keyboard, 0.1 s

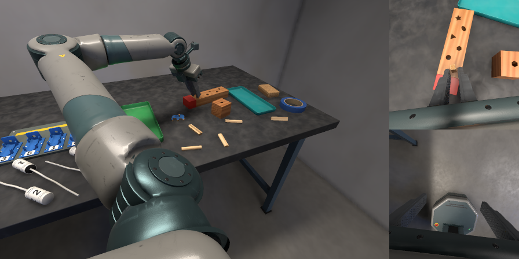R 418 286 127, 0 100 0, 31 0 -95, 128. L 5 359 763, 30 88 37, 79 -1 -61, 18. Camera 1273, 0 60 80, 100 0 0

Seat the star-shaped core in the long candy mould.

L> r3 s1 z7
